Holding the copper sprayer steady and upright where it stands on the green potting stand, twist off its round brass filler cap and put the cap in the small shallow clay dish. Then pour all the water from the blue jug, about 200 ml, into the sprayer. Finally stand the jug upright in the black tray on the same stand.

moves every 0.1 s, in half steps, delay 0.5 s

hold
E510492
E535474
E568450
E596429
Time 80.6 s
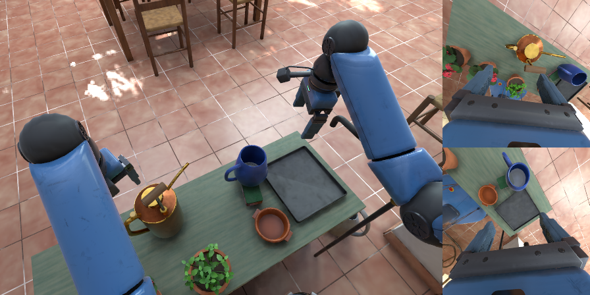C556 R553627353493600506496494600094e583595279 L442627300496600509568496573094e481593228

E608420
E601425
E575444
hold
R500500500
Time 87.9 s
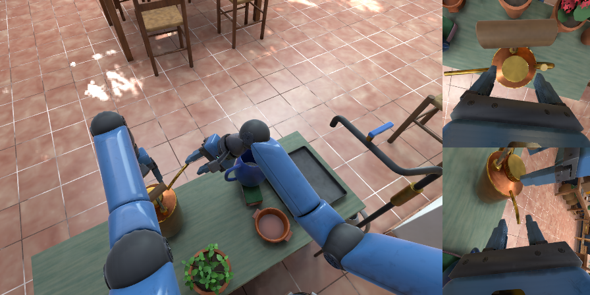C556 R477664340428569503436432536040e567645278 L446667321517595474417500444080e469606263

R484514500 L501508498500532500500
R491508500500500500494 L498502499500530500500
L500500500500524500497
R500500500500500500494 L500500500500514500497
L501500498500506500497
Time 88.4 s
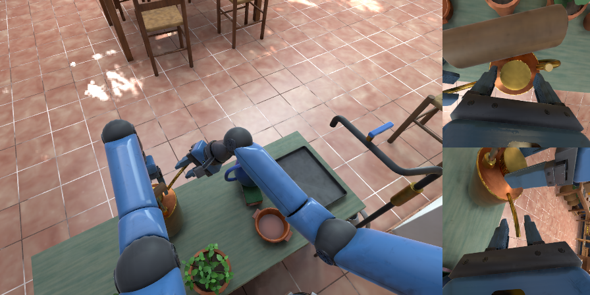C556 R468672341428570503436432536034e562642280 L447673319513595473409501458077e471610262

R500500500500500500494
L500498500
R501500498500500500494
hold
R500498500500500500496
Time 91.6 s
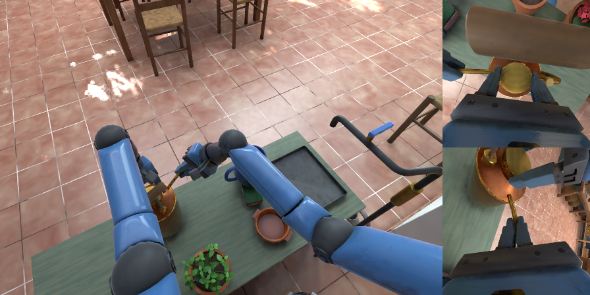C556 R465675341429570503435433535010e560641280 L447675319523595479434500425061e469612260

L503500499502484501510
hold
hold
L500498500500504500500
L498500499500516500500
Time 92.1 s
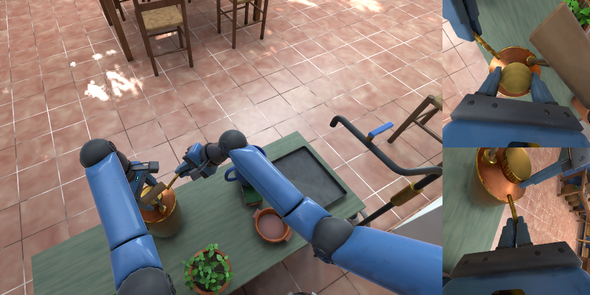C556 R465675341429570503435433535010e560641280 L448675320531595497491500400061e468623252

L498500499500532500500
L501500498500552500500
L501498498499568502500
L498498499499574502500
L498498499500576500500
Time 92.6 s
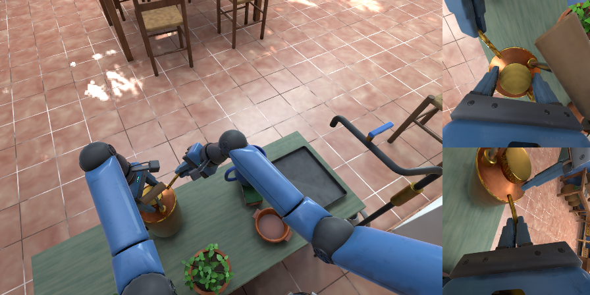C556 R465675341429570503435433535010e560641280 L448675320531595499497500400071e469625250

L499498497500576500500
L499498497500576500500
L498500499500576500500
L497500501500570500500
L498500499499554502500
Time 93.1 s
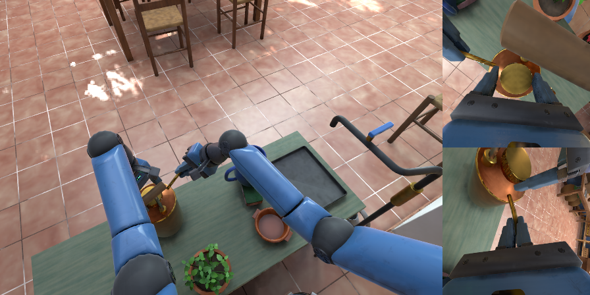C556 R465675341429570503435433535010e560641280 L448675319526595484448500415071e468616257

L498498499499536502479
L501500498500518500500
hold
L500500500
hold
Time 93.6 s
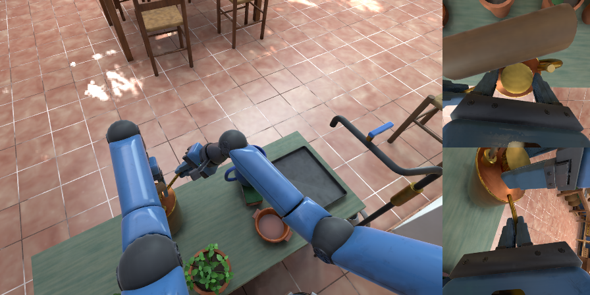C556 R465675341429570503435433535010e560641280 L447675319509595471404500471071e472609263

hold
L504498500500496500500
L504498500500484500500
L504498500501468498500
L504498500501448498500
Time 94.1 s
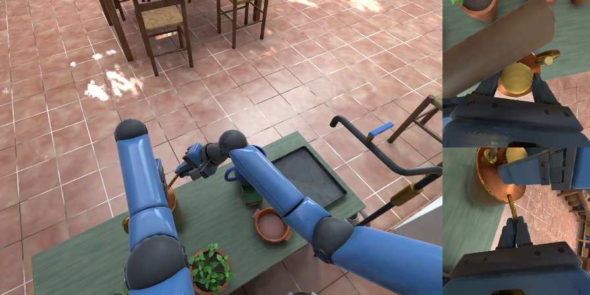C556 R465675341429570503435433535010e560641280 L447675319503595469401499488067e474611263

L504498500500432500500
L503498502501424498500
L503498502501422498500
L503498502502422501500
L503498502502424501500
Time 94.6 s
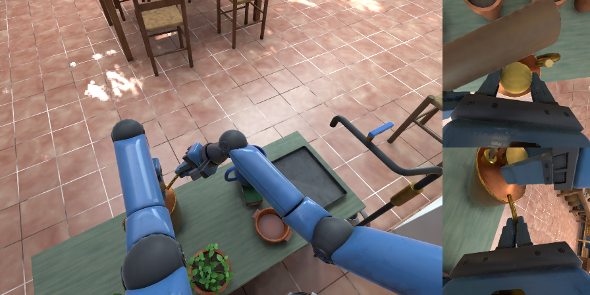C556 R465675341429570503435433535010e560641280 L447675319507595470403499475061e473610263

L502498501502424501500
L502498501502428501500
L502498501502446501500
L502498501502464501514
L502498501502482501510
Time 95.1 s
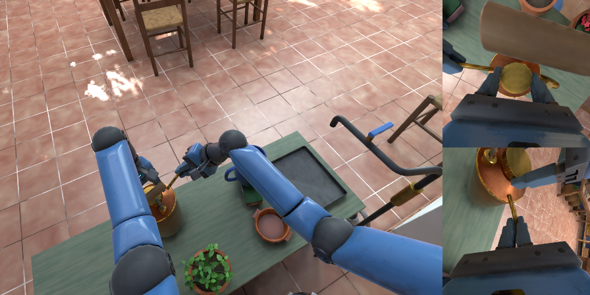C556 R465675341429570503435433535010e560641280 L447675319525595482442499418061e468614258

hold
L501500498
L499500497500500500500
hold
hold
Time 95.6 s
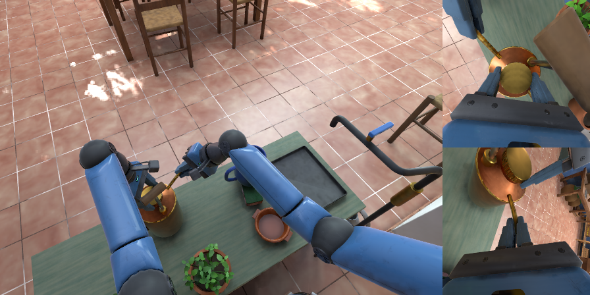C556 R465675341429570503435433535010e560641280 L448675320531595497493499400061e468624251

hold
hold
hold
L500500500500502500500
L500500500500516500500
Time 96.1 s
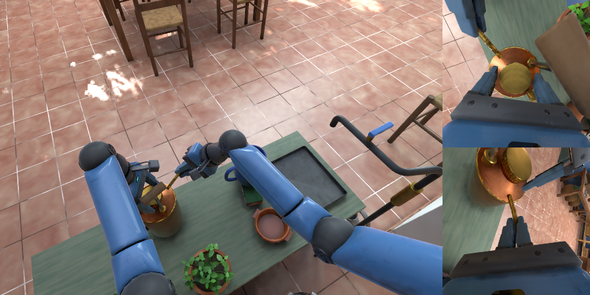C556 R465675341429570503435433535010e560641280 L448675320531595499498500400075e469625250

L500498500500532500500
L501498498500552500500
L501500498500568500500
L499500497500574500500
L498498499500576500500
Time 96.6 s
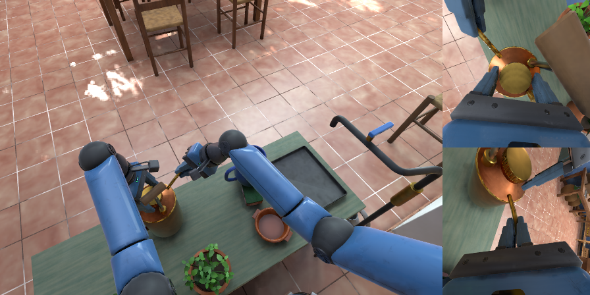C556 R465675341429570503435433535010e560641280 L448675320531595499497500400071e469625250

L498498499500576500500
L499498497500576500500
L500498500500576500500
L498498499499570502500
L498498499499554502500
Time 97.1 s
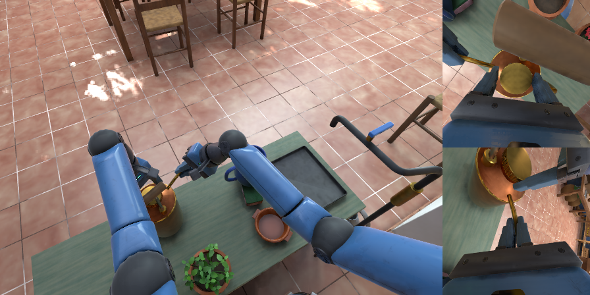C556 R465675341429570503435433535010e560641280 L448675319526595484448500415071e468616257

L500500500500536500479
L500500500500518500500
hold
hold
hold
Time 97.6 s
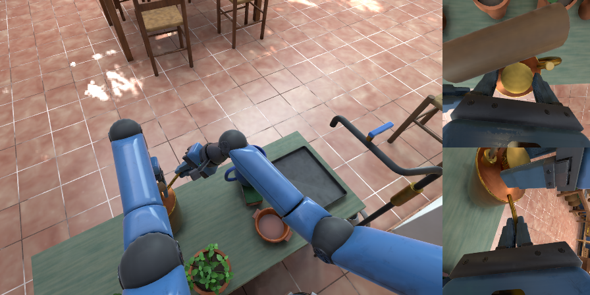C556 R465675341429570503435433535010e560641280 L447675319507595470403500476071e472609263

hold
hold
hold
L503500499501498498500
L504500500501484498500
L504500500501468498500
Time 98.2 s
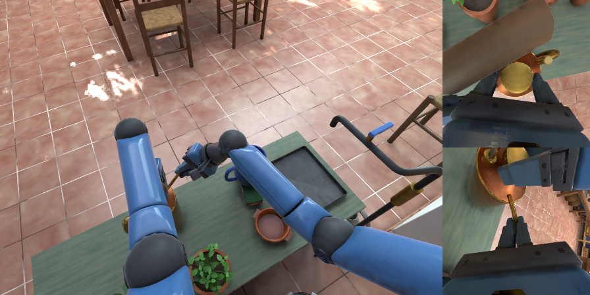C556 R465675341429570503435433535010e560641280 L447675319503595469401499488071e474610263

L504500500501448498500
L504500500503432499500
L504500500503424499500
L504500500501422498500
L504500500503422499500
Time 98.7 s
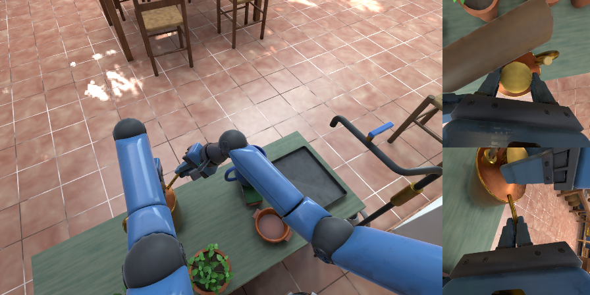C556 R465675341429570503435433535010e560641280 L447675319504595469401499485062e473609263

L504500500502422501500
L503500502502424501500
L503500502502428501500
L502500501502444501500
L503500499502464501500
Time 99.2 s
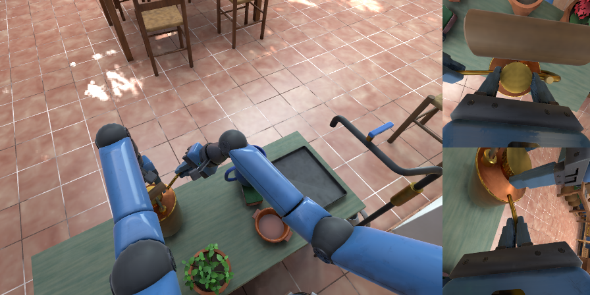C556 R465675341429570503435433535010e560641280 L447674319520595476425499433062e469611260

L503500499502482501500
hold
hold
L500498500500500500500
hold
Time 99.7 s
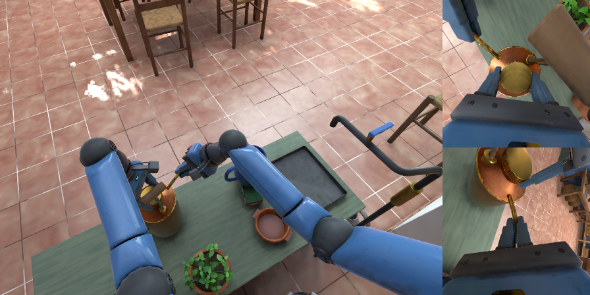C556 R465675341429570503435433535010e560641280 L447674320530595496490499401062e468623252

hold
L501498498
L501498498500500500514
L501498498500500500509
hold
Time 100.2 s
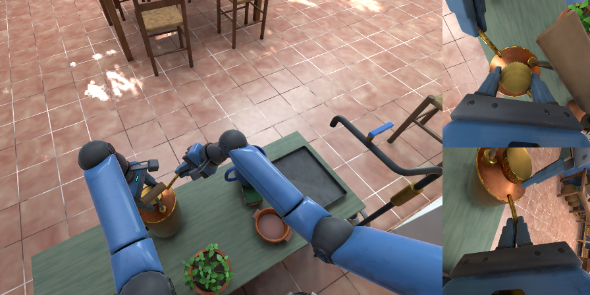C556 R465675341429570503435433535010e560641280 L447674320531595498497499400062e468624251

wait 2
L500500500502510501500
L498502499502526501500
L498500499500546500500
L498498499500564500500
L498498499500572500500
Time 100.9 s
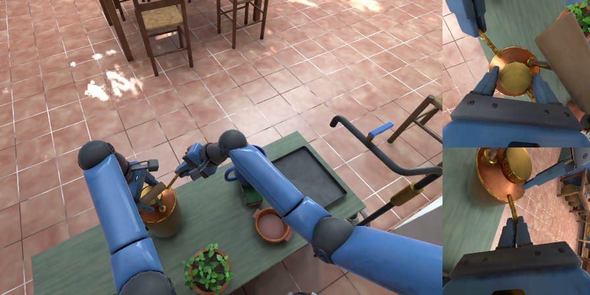C556 R465675341429570503435433535010e560640280 L448674320531595498497499400071e468624251

L498498499500574500500
L498498499500574500500
L499498497499574502500
L499500497499574502500
L500500500500572500500
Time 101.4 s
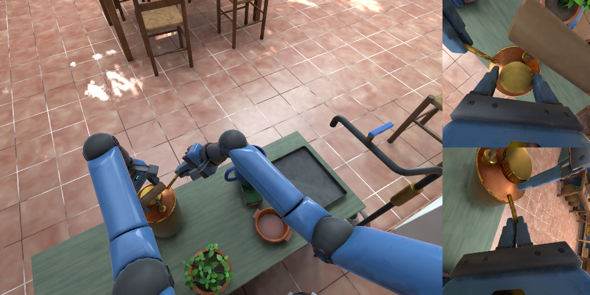C556 R465675341429570503435433535010e560641280 L447674319529595489464500407071e468618255

L498498499500556500500
L500498500500538500479
L500500500500520500500
L500500500
hold
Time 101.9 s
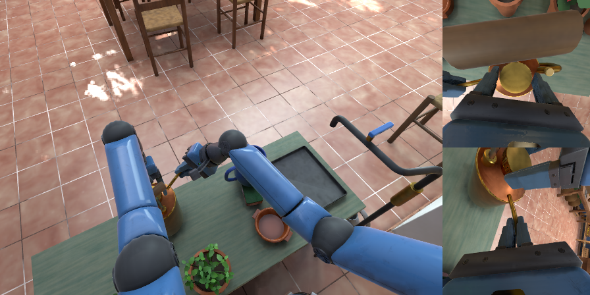C556 R465675341429570503435433535010e560641280 L447675319512595472408500460071e471609262

hold
hold
hold
L498500499500488500500
L500500500500472500500
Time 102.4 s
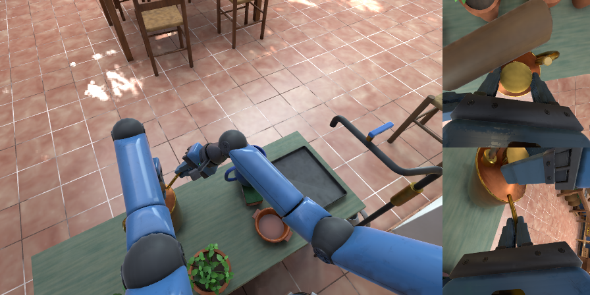C556 R465675341429570503435433535010e560641280 L447674319505595470401500484062e473610263

L500500500500452500500
L500500500500436500500
L500500500500428500500
L500500500500426500500
L500500500500426500500
L500500500500426500500
L500500500500426500500
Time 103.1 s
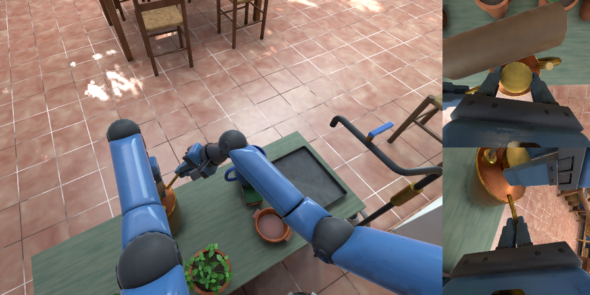C556 R465675341429570503435433535010e560641280 L447674319511595471407500463062e471608263

L500500500500428500500
L500500500500442500500
L498500499500462500514
L498500499500480500509
hold
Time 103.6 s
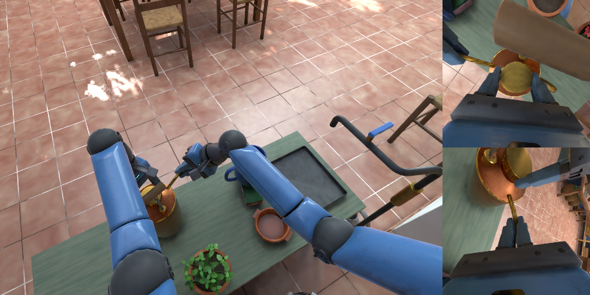C556 R465675341429570503435433535010e560641280 L447674319527595485453500412062e468616257

hold
hold
hold
hold
L502498501500512500500
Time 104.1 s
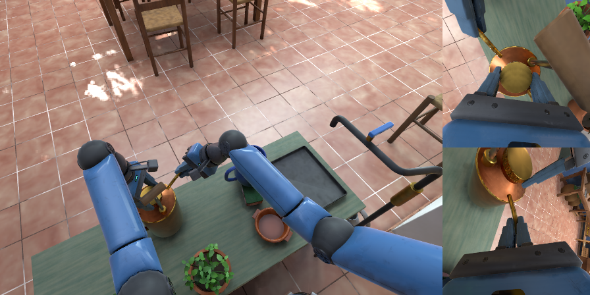C556 R465675341429570503435433535010e560641280 L447674320531595499495500400062e468624251

L501498498500526500500
L501498498499546502500
L500500500499564502500
L500500500500572500500
L499498497500574500500
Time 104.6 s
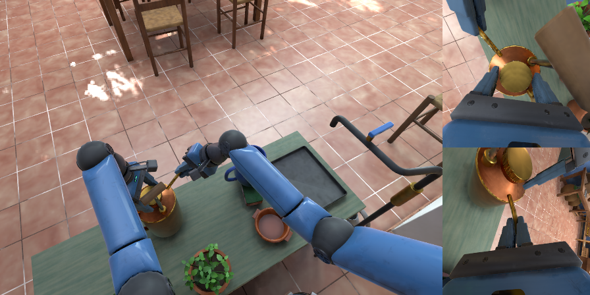C556 R465675341429570503435433535010e560641280 L447674320531595499497500400071e468624251

L499498497500574500500
L498498499500574500500
L498498499500572500500
L500500500500570500500
L500500500500556500500
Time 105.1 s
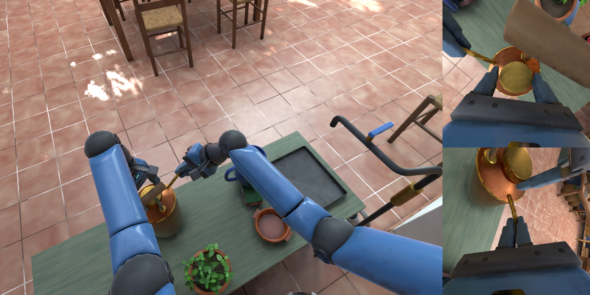C556 R465675341429570503435433535010e560641280 L447674319527595485451500413071e468615257

L499498502500538500479
L498500499500520500500
hold
hold
hold
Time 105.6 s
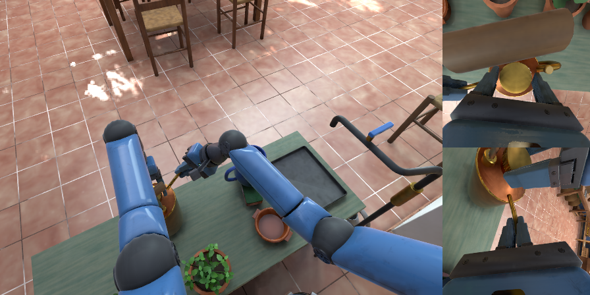C556 R465675341429570503435433535010e560641280 L447674319512595472409500460071e471609263

L500500500499486502500
L500498500499470502500
L500500500502450501500
L500498500501430503500
L500498500499422502500
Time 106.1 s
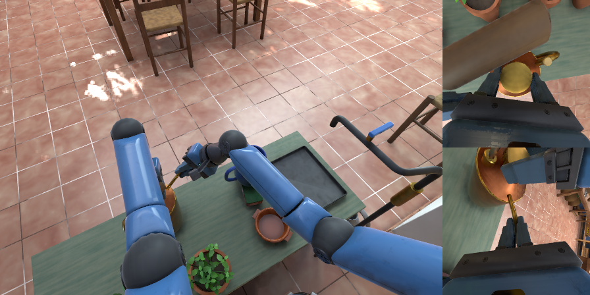C556 R465675341429570503435433535010e560641280 L447674319505595469401500484062e473609263

L500498500499420502500
L500498500499420502500
L500498500499422502500
L500500500500438500500
L500500500500458500500
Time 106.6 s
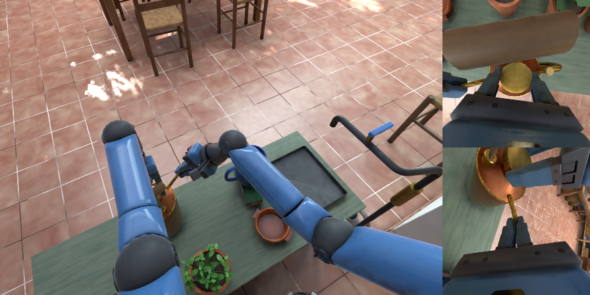C556 R465675341429570503435433535010e560641280 L447674319516595474414500449062e470609262

L500494500500478500500
L500490500
L500482500
L500476500
L500478500
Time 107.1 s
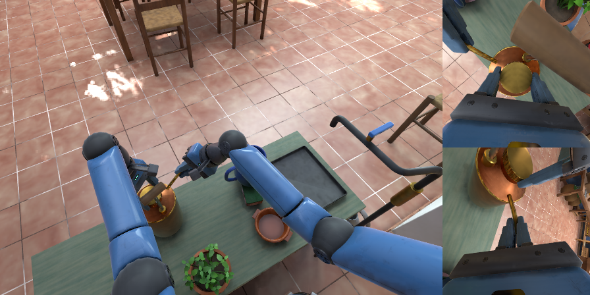C556 R465675341429570503435433535010e560641280 L447674320529595490469500405062e468619255

L500484500
L501492498
hold
hold
hold
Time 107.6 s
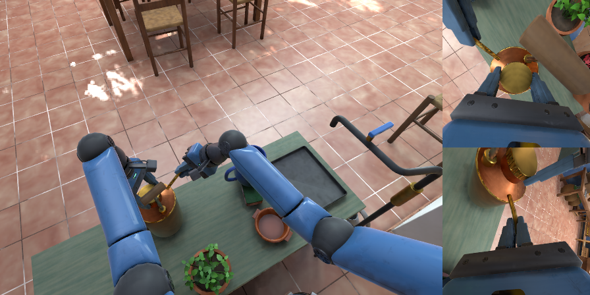C556 R465675341429570503435433535010e560641280 L447671320530595493478500402062e468621253

R496498502498498503500
R493498505498494503500
R489498507498488503500
R485498510498482503500 L500498500
R482498511496480502500
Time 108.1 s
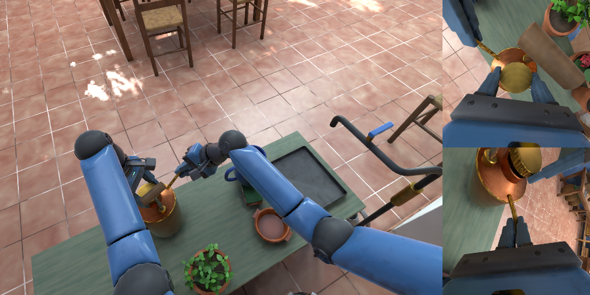C556 R465675341429570503435433535010e560641280 L447669319530595493478500402062e468620254

R483498509496482502500
R488498505496488502500
R492498502497494501526
hold
R498498499498498503500
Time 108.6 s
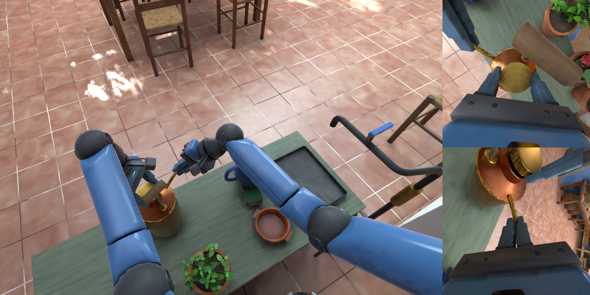C556 R462675343429570495432432527010e558636285 L447668319530595493478500402062e468620254

R501500498 L500498500
hold
hold
hold
R506494501
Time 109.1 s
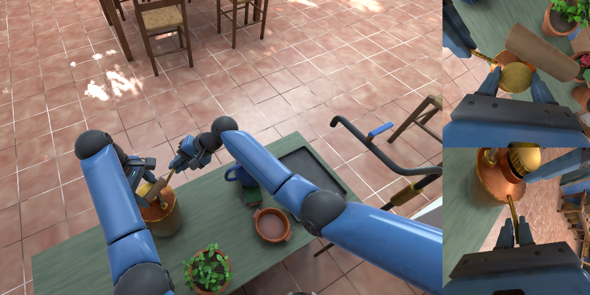C556 R460674345429570488430432522023e554629291 L447669319530595493478500402062e468620254

R512486502
R524478507499502497500
R535470515498504496506 L502498501
R545462535494508494500 L503496506
R551460552490514490510 L509494517500498500500
R556462571484522484500 L520490534
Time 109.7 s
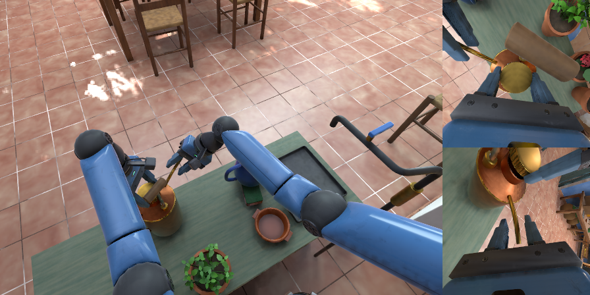C556 R460674345429569488430432522036e554629291 L447668320530595493478500402062e467620254

R560464585480528479500 L533484551500496500500
R566462590479532476500 L554480563502492501500
R573458590477534475500 L574480568502488501500
R580454582477536475500 L594484558500482500500
R580454573479534476500 L605488541500478500500
